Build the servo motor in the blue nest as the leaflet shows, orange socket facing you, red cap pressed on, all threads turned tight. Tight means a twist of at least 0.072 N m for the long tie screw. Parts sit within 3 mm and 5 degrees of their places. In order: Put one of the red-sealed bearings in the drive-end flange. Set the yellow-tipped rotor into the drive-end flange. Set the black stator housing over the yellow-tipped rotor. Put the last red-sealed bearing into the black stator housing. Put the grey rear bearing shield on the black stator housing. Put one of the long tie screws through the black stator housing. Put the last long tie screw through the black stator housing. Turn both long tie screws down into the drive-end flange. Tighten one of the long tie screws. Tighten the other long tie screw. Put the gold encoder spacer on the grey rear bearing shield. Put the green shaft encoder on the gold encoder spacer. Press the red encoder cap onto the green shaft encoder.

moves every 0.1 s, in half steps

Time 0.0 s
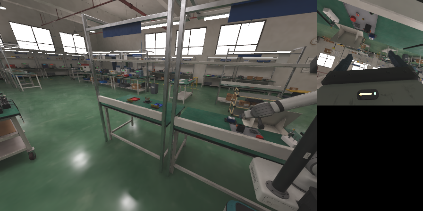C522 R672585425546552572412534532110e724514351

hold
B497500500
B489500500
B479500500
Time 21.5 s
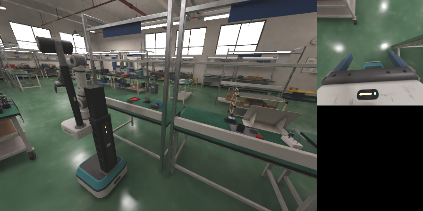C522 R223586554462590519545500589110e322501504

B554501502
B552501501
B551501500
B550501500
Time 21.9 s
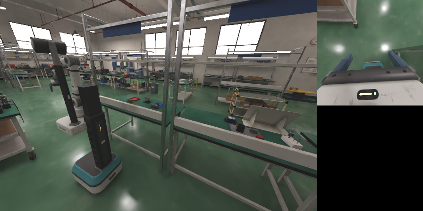C522 R199586564461590519544500590110e302501514

B548501500
B545501500
B543501499
B541501499
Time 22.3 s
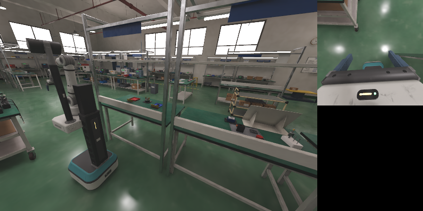C522 R181586573461590519543500590110e284501523

B539501499
B537501499
B534501499
B531501499
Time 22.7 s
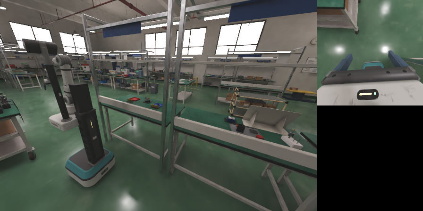C522 R167586579461590518543500590110e269501530

B529501498
B527501498
B523501498
B520501498
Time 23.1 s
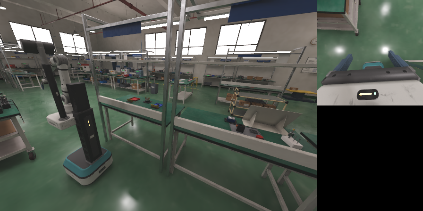C522 R156586584461590518543500590110e259501535

B518501499
B515501499
B511501499
B508501499
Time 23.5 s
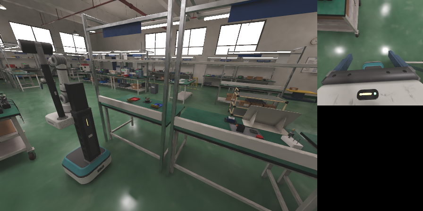C522 R150586587461590518543500590110e253501538

B506501499
hold
B501501499
B502501497
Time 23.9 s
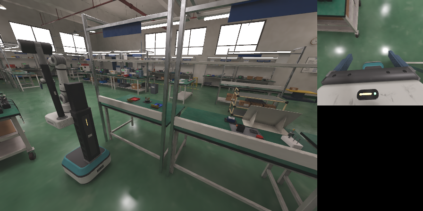C522 R149586587461590518543500590110e252501538

B505501495
B508501493
B510501490
B512501486
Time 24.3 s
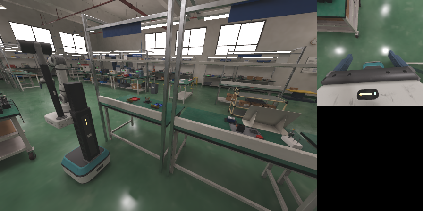C522 R146586589461590518543500590110e249501540

B514500481
B516500478
B518500475
B521500472
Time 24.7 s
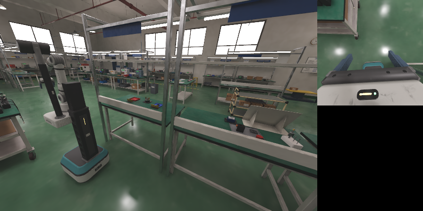C522 R142586593461590519544500590110e243501543

R499500502 B523500469
R499502502500502500500 B525499466
R500500500 B527499462
B530498460
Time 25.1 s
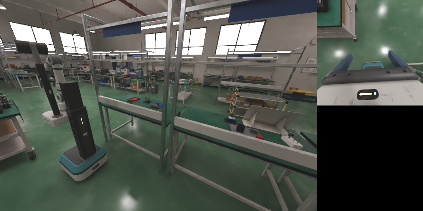C522 R134586603462590521549500587110e234501548

R499500502 B531498458
B533497456
B535497455
B538496456
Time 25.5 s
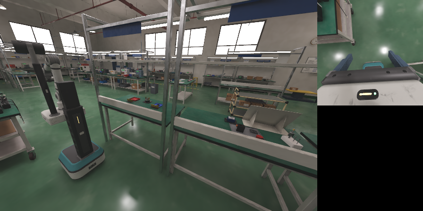C522 R126586617464590524555500584110e222501555

B539496456
B541496456
B542495456
B543495456
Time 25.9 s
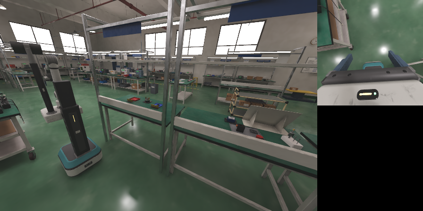C522 R119586634466590527561500579110e208501566

B545494458
B547494459
B549494460
B550494462
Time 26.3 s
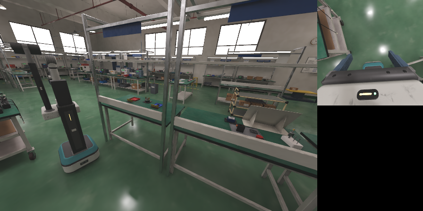C522 R112586656469590530569500572110e193501579

B551494464
B551494466
B552495468
B554495468
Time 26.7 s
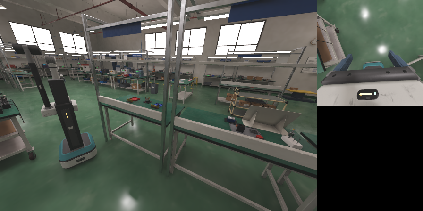C522 R106586685473590534578500563110e178501596

B555495467
B556495466
B557495464
B559495462
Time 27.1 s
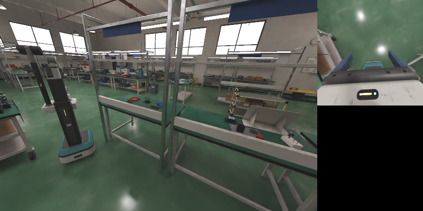C522 R102586711477590536584500554110e164501615

B559495461
B559495461
B560494459
B561494459
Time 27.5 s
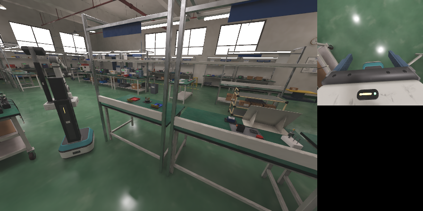C522 R101586740481590539590500544110e151501638

B560495461
B560494460
B561494461
B561494462
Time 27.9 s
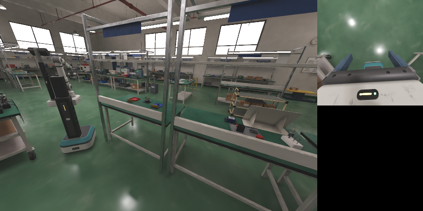C522 R104586769486590541595500533110e141501662

B560495462
B560494462
B561494464
B561494464
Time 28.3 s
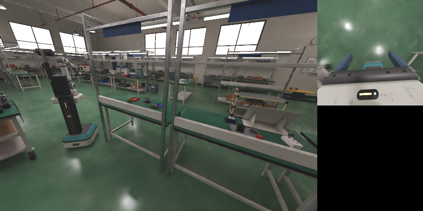C522 R110586798491590542598500521110e134501686

B561495464
B559495464
B558494463
B558494463
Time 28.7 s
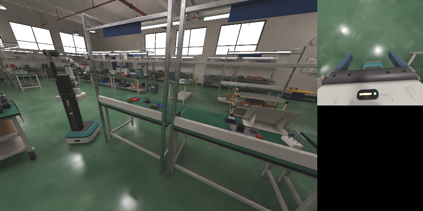C522 R117586822495590543599500511110e130501712

B557494464
B556494466
B554494466
B553494466
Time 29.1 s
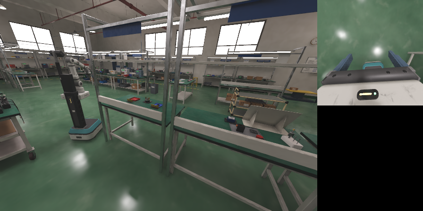C522 R130586850501590543600500499110e129501736

B552494468
B551494470
B549494472
B547494471
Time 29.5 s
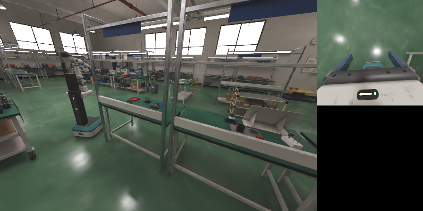C522 R144586872505590543599500488110e131501759

B546494473
B545493474
B543494476
B541494478
